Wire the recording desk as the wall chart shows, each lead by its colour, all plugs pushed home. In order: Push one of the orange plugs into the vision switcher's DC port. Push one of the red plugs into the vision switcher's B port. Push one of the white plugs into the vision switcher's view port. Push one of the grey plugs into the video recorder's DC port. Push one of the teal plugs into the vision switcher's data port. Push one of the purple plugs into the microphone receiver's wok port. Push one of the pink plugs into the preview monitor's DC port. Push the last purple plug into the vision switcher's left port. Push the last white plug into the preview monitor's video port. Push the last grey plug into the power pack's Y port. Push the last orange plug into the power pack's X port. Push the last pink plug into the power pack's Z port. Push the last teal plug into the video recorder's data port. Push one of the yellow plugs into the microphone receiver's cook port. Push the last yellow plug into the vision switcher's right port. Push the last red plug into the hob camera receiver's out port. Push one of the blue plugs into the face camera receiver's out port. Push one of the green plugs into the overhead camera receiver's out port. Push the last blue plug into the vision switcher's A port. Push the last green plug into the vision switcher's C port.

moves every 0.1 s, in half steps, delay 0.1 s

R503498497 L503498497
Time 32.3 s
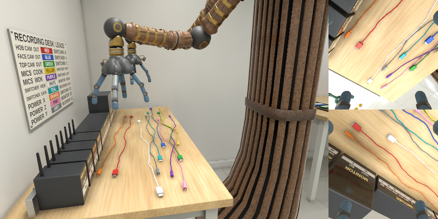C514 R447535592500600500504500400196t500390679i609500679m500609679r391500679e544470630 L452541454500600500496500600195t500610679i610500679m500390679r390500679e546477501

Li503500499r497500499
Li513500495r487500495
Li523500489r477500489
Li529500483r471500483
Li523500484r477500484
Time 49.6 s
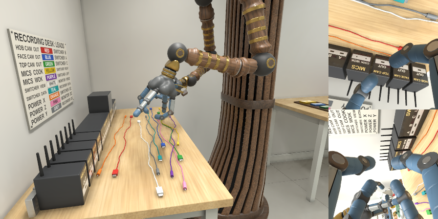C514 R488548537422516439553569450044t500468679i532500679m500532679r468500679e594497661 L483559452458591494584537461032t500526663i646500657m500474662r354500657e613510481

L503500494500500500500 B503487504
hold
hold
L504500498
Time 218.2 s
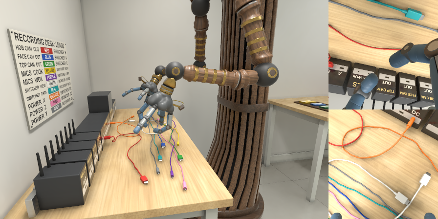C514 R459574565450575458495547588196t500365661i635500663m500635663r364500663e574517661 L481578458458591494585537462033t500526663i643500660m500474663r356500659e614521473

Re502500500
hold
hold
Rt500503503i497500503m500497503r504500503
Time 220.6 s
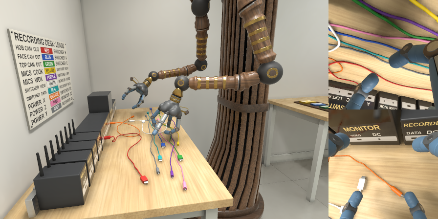C514 R429576619431561460531575559130t500421679i571500679m500570679r432500679e578514668 L489596503461592491590536475031t500526663i643500660m500475663r356500659e617522483

R461454561476524511500t500509500i488500500m500488500r512500500e505496505 L428486562510468487500
R464446549474524512500t500509500i488500500m500488500r512500500e507500497 L431482569512470486500
R467442542474524514500t500511500i488500500m500488500r512500500 L436476575512472486500
R469436532473522516500t500512500i487500500m500487500r512500500 L443474581510474485500
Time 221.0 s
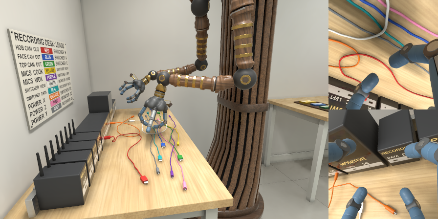C514 R421567630421549462534585540108t500431679i558500679m500558679r444500679e578513668 L476594516471595490596529497031t500526663i643500660m500475663r356500659e599527490

R470430524471520516500t500512500i487500500m500487500r512500500 L451476586511478483500
R473428516471518516500t500513500i487500500m500487500r512500500 L458478589513484484500
R474424510471516516500t500513500i487500500m500487500r513500500 L464480592512488486500
R477420505471516518500t500513500i487500500m500487500r513500500 L470482593510492485500
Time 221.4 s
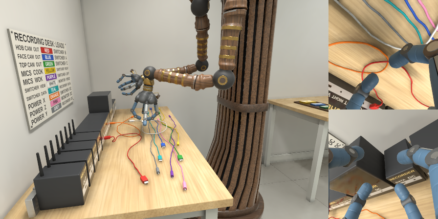C514 R413549636411530466527596513072t500449679i541500679m500541679r461500679e580515664 L465589538485599495598516515031t500525663i643500660m500475663r356500659e571527500

R480416499471514518500t500514500i487500500m500487500r513500500 L475488597508496485500
R482416497469512518500t500514499i493500499m500494499r506500499 L481498598508500487500
R484412496469512518500t500514499i493500499m500493499r505500499 L485508597506506487500
R487412492469512518500t500502499i496500499m500496499r503500499 L492522596503512490500
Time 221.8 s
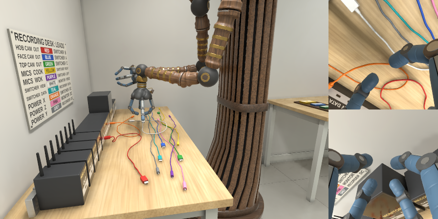C514 R409533636406513470517598491046t500465679i530500679m500530679r471500679e580517661 L460588557494600499598506517031t500525663i643500660m500475663r356500659e558525506

R491410491469510518500t500502498i491500497m500491497r509500497 L497534589503516492500
R494410489467510517500t500504500i499500500m500499500r501500500 L504538565503514494500
R496408489467510517500t500503501r499500501 L506530541502512498500
R498410490467508517500t500502501 L506518517
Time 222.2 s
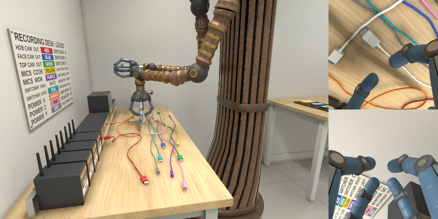C514 R406511635403493478501593463035t500471678i525500678m500525678r475500678e579520653 L460596575500600499600500506031t500525663i643500660m500475663r356500659e545520515

R501410490467506515500i499500500m500499500r501500500
R503412492467506515500t500505498i493500497m500493497r507500497
R505418495467506515500t500501500i500501500m501500500r501500500
R507420497465506515500t500504498i496500498m500496498r504500498
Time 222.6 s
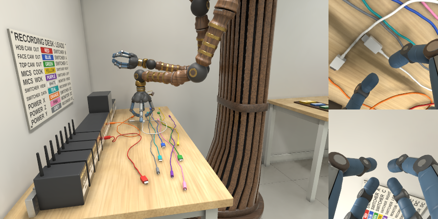C514 R406495635403479485491582444030t500473678i522500677m500522677r478500677e578522647 L460597576500600500600500505031t500525663i643500660m500475663r356500659e545520515

R508422499466506513500t500500501i504500502m500504502r495500502
R510430501466504511500t500501500i499500500m500499500r500500499
R512436504464504511500t500503499i495500498m500495498r504500498
R512442504462504509500t500500501i503500501m500503501r498500501
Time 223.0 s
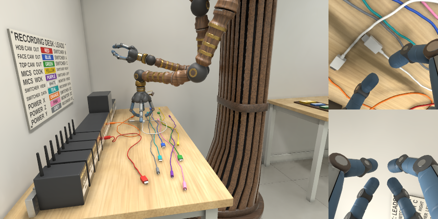C514 R408479635405468495482564425030t500474678i523500678m500523678r477500677e577524642 L460597576500600500600500505031t500525663i643500660m500475663r356500659e545520515

R512448504465502507500r496500502
R511458506465502505500i505500502
R511468510463504503500m500502501
R509480509464502501500
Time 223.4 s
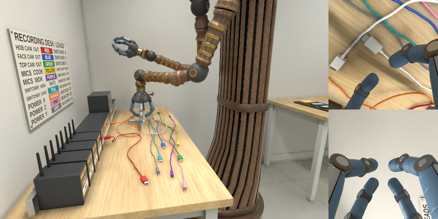C514 R410469638407465507479540411033t500474679i526500678m500526679r475500679e575524641 L460597576500600500600500505031t500525663i643500660m500475663r356500659e545520515

R509490509464502499500
R507500507464502497500
R505512507464502495500
R505524507465502491500e497498506
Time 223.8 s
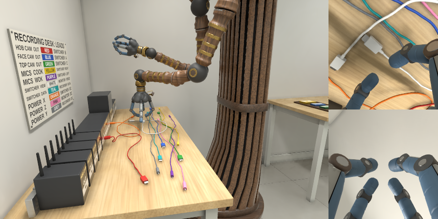C514 R411469640406470517478514403033t500474679i526500679m500526679r474500679e575525641 L460597576500600500600500505031t500525663i643500660m500475663r356500659e545520515

R503534505466500487500
R504544503466500485500
R504554501468500483500
R507564497470500481500
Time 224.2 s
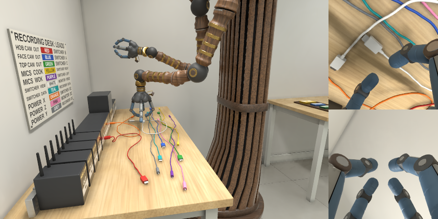C514 R411480642404487524478487403033t500474679i526500679m500526679r474500679e575524643 L460597576500600500600500505031t500525663i643500660m500475663r356500659e545520515

R507570495471500477500
R509576493471500475500
R514582490472500474500e506494517
R518588491474500472500e507494521
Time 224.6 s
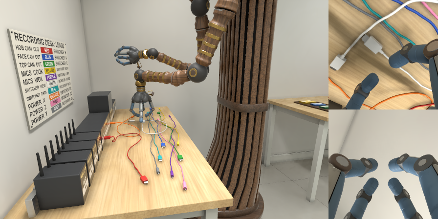C514 R412495641403506524475472407033t500474679i526500679m500526679r474500679e577523644 L460597576500600500600500505031t500525663i643500660m500475663r356500659e545520515

R520592489476500472500e508494517
R524594485476500472500e508496515
R531594484478500470500
R535594483478500468500
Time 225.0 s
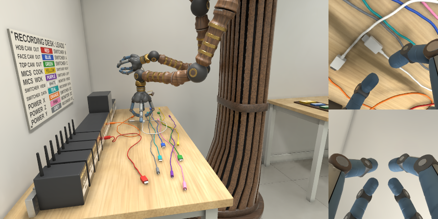C514 R416517639407530521468461414033t500474679i526500679m500526679r474500679e580522648 L460597576500600500600500505031t500525663i643500660m500475663r356500659e545520515

R539592484480500469500
R543590482482498469500
R547588481482498469500e507492519
R551586481482500469500e505492519
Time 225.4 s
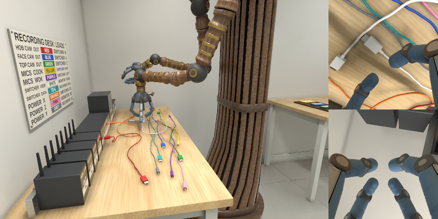C514 R425538635416552515459457419033t500474679i526500679m500526679r474500679e583520652 L460597576500600500600500505031t500525663i643500660m500475663r356500659e545520515

R555584482485500467500e506492515
R560580479485500467500e506492511
R562578479484500469500e508494511
R566574480484500469500e508494513
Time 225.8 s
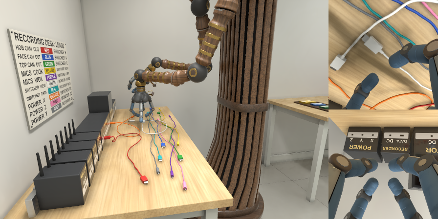C514 R438558631431572507449458425033t500474679i526500679m500526679r474500679e586518656 L460597576500600500600500505031t500525663i643500660m500475663r356500659e545519515

R570572480485498467500
R574568479487498468500
R574562479486498470500
R561548485490500474500
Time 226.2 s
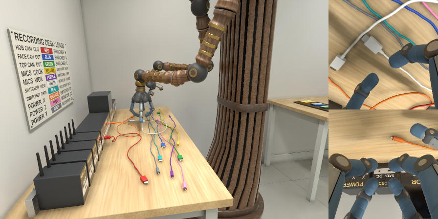C514 R454574626449586498440463429033t500474679i526500679m500526679r474500679e589516659 L460597576500600500600500505031t500525663i643500660m500475663r356500659e545520515

R544530488493500481500
R521512493
R507502497
R502498498
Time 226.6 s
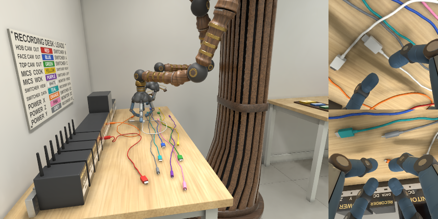C514 R461581624458591494436466431033t500474679i526500679m500526679r474500679e590515660 L460597576500600500600500505031t500525663i643500660m500475663r356500659e545520515

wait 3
L503498496
R503498496
hold
hold
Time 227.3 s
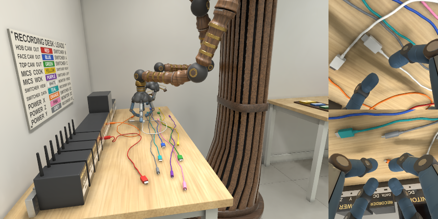C514 R462580624458591494436466430033t500474679i526500679m500526679r474500679e590515660 L460597575500600500600500505031t500525663i643500660m500475663r356500659e545520515

hold
L502482498t500501500m500499500
R501498496t500498500i503500500m500503500r497500500 L499464494
R495496491505494505500t500497500i504500500r496500500 L488454474503498505500
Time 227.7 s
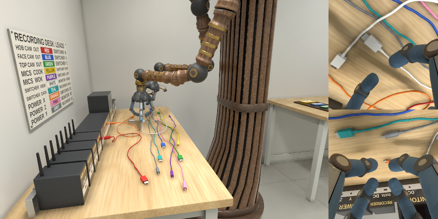C514 R462580624458591494436466430033t500474679i526500679m500526679r474500679e590515660 L460594575500600500600500505032t500526663i643500660m500475663r356500659e545520515

R491494482510488512500t500497500m500503500 L475454452509494509500
R486492472513482518500 L466460428510492512500
R485488463517478521500 L462468413508492515500
R486486459517476523500 L468474404506490515500
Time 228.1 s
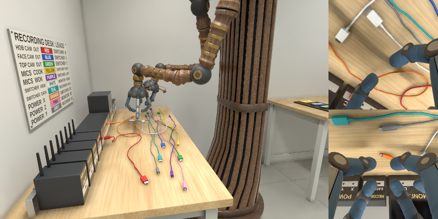C514 R458579619449586497450467420040t500470679i529500679m500529679r470500679e590515661 L452584562491599507599509510033t500526663i643500660m500474663r356500659e551523508

R488486456515474522500 L472476401504490515500
R491484452515474524500e497490520 L481478400500492514500
R494482448513474524500 L489480399498492514500
R500484443511474522500 L497480400498492514500
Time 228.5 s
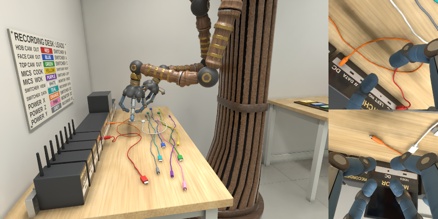C514 R455576610437578496469470410040t500470679i530500679m500529679r470500679e590513664 L447580543481598508597517516033t500526663i643500660m500474663r356500659e557525503

R505484440511474522500 L503482399496494512500
R509484437511472524500 L511482399494496511500
R516486434511472524500 L517484397494496511500
R523488431511474524500 L525486401493498509500
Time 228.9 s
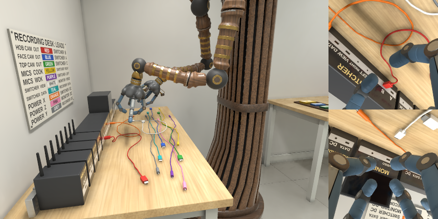C514 R456572595426565487496476403040t500470679i530500679m500529679r470500679e590512667 L448576518471596504594528519033t500526663i643500660m500474663r356500659e570527497

R527488427511474524500 L531486401491500507500
R533492426513474524500 L539484405489504506500
R538494425513476524500e511502492 L544486408487506506500
R538492425512478526500 L552488413487512504500
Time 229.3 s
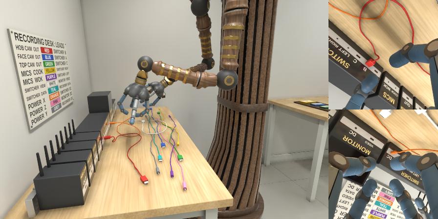C514 R462570578418553477518487403040t500470679i530500679m500529679r470500679e593512665 L456572497466594498593534514033t500526663i643500660m500474663r356500659e582528495

R535492426514480528500 L557490416488516502500
R528488433516484529500 L561494420486522500500e557496486
R523486441516484529500 L562500424486528498500e555496484
R518484450518484529500 L559506430486532498500
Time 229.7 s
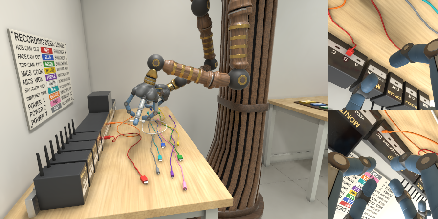C514 R467567565413540472531501405040t500470679i530500679m500529679r470500679e597513660 L467571481465594495594535498033t500526663i643500660m500474663r356500659e591528493

R516486460518484529500 L554514433488532500500
R515486466518482527500 L549522432487532504500
R515486468520482525500 L541526427487530506500
R519490470521480523500 L530522438489522508500
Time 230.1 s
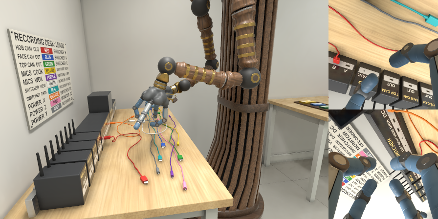C514 R471564556410526466540522411040t500470679i530500679m500529679r470500679e598515656 L478575466463593495589535471033t500526663i643500660m500474663r356500659e604526490

R521494471521480521500 L519514456491512509500
R522498475521478521500 L509506477495506505500
R524500477521478519500e476496527 L503500494498502502500
R527502480521478519500e474494528
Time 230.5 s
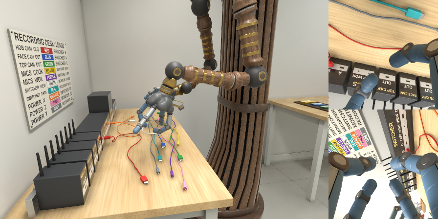C514 R476563548413518454549546426040t500470679i530500679m500529679r470500679e594514660 L481578457458591494585537461033t500526663i643500660m500474663r356500659e610525489

R529506480521478519500
R531510482524476518500
R531512482522476515500
R526510486516482513500
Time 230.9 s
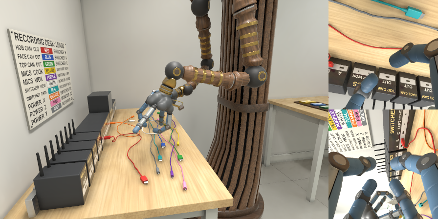C514 R481564544419516444552562442040t500470679i530500679m500529679r470500679e590513664 L481578458458591494585537461033t500526663i643500660m500474663r356500659e610525489

R520508491511488510500
R510504498507494505500
hold
hold
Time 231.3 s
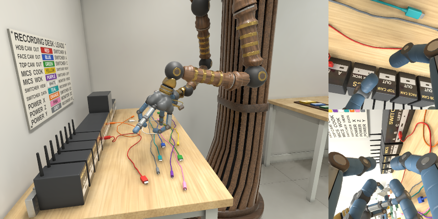C514 R485566542422516439553570451040t500470679i530500679m500529679r470500679e588512667 L481578458458591494585537461033t500526663i643500660m500474663r356500659e610525489

hold
hold
R502500502 L502500500
hold
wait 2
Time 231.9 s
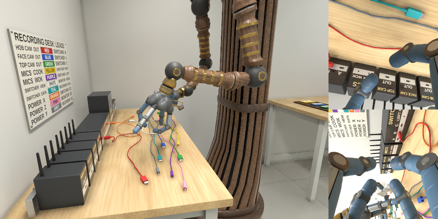C514 R485566543422516439553570451040t500470679i530500679m500529679r470500679e588512667 L481578458458591494585537461033t500526663i643500660m500474663r356500659e610525489

B500499503
B499496512
B499491525
L502498502 B498486538
B498482549
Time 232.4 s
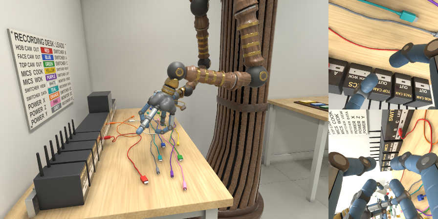C514 R485566540425516436554570453040t500470679i530500679m500529679r470500679e583512669 L485578455458591492586537465033t500526663i643500660m500474663r356500659e613525492

B498478558
B498475566
B497474571
B497473574
